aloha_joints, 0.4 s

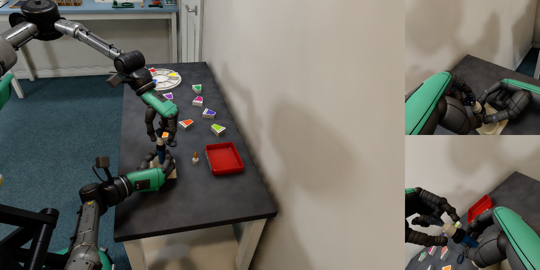R joints 88 15 -119 107 -25 -66 -157, 479 163 879, 33 93 -14, 94 -34 -5, 16, tips 15 30 124, 25 60 126, 6 62 126, -10 43 55, -22 42 51. L joints 126 72 -121 119 96 -40 21, 483 172 932, -11 -24 -96, -88 47 -2, 17, tips 15 -24 124, 16 -69 125, 7 -43 73, -10 -40 64, -22 -39 59. Torso joints 209. Camera 485 -375 1409, 16 75 -65, 98 -17 4
[2.202, 1.248, -2.115, 2.081, 1.679, -0.702, 0.370, 0.18, 0.015, -0.024, 0.124, 0.016, -0.069, 0.125, 0.007, -0.043, 0.073, -0.010, -0.040, 0.064, -0.022, -0.039, 0.059, 1.539, 0.267, -2.083, 1.867, -0.437, -1.146, -2.739, 0.17, 0.015, 0.030, 0.124, 0.025, 0.060, 0.126, 0.006, 0.062, 0.126, -0.010, 0.043, 0.055, -0.022, 0.042, 0.051, 0.209]

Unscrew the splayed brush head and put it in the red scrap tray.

[1.820, 1.053, -1.702, 1.676, 2.234, -1.128, -0.687, 0.18, 0.015, -0.024, 0.124, 0.016, -0.068, 0.125, 0.007, -0.043, 0.074, -0.010, -0.040, 0.066, -0.021, -0.039, 0.060, 1.539, 0.270, -2.081, 1.868, -0.437, -1.144, -2.740, 0.01, 0.018, 0.056, 0.114, 0.020, 0.042, 0.118, 0.006, 0.052, 0.122, -0.011, 0.042, 0.056, -0.022, 0.042, 0.051, 0.209]
